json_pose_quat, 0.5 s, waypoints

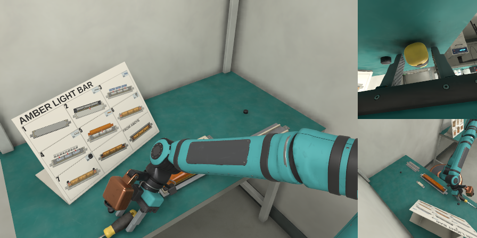R 464 259 17, 0 71 -71, -100 -1 -1, 50. Camera 26 399 732, 62 -47 -63, -61 -79 -1
{"arm": {"position": [0.464, 0.259, 0.017], "rotation": [0.272, -0.657, 0.650, 0.268], "gripper": 0.050}}

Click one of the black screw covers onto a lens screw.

{"arm": {"position": [0.465, 0.258, 0.032], "rotation": [0.274, -0.652, 0.654, 0.267]}}
